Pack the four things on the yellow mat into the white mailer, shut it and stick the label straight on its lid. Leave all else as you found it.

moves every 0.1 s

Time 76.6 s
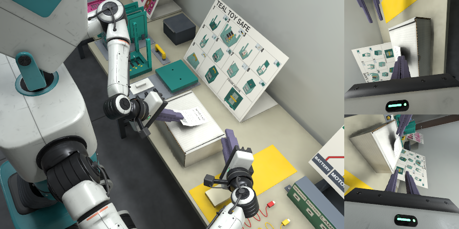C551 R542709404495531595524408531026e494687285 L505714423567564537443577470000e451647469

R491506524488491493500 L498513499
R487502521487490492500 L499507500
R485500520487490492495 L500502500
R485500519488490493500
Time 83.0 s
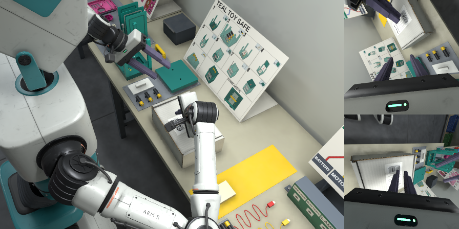C551 R505712425479579557473439574021e514685316 L489697462572569501431572499061e388639514

R519471475
R524477469500499500519
R526479466
R526480466500500500513
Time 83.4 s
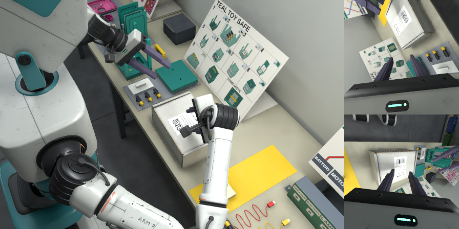C551 R516702411478579557473439574061e513678307 L489697462572569500431572499061e388639514

R525482467
R523484470500500501506
R518488477
R512492485
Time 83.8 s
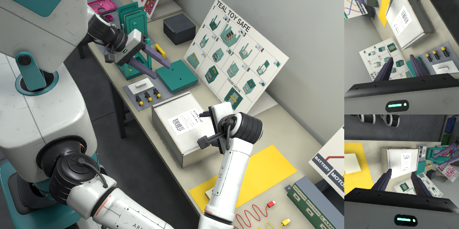C551 R525695400478579558473438574070e511674299 L489697462572569500431572499061e388639514

R506495492
hold
hold
hold
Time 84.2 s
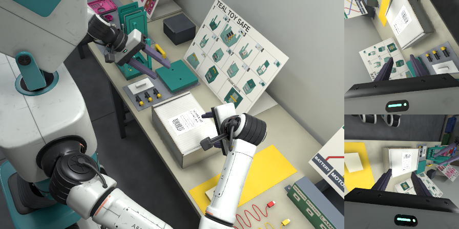C551 R526695398478579558473438574070e511673299 L489697462572569501431572499061e388639514

hold
hold
hold
hold
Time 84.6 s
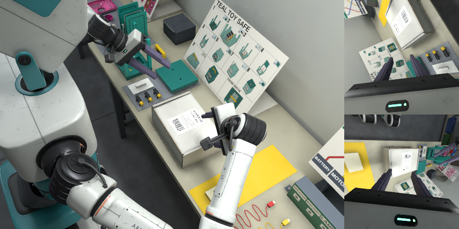C551 R526695398478579557473438574070e511673299 L489697462572569501431572499061e388639514

hold
hold
hold
hold
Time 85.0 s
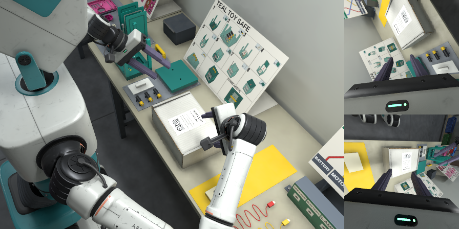C551 R526695398478579557473438574070e511673299 L489697462572569501431572499061e388639514

done
